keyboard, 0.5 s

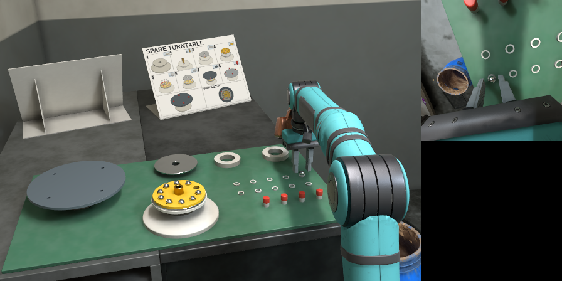R 236 663 1265, 0 100 0, -98 0 -19, 30. Camera 701, -2 41 91, 100 5 0

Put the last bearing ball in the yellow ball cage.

> f6
